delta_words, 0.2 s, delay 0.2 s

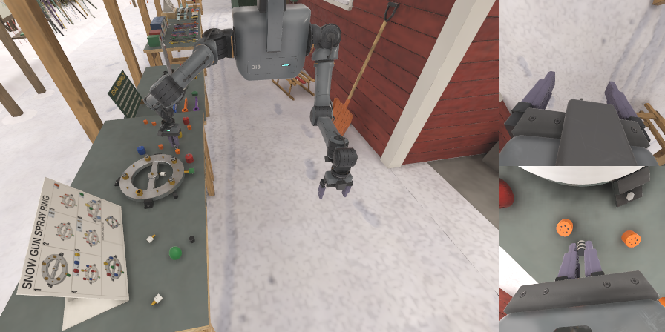R -442 799 1040, 0 100 1, -100 0 5, 15. L 332 784 643, 0 100 0, -100 0 -8, 94. Base. Camera 832, -2 69 73, 100 3 0

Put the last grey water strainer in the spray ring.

R left 5 up 46 near 27 close 3 L right 0
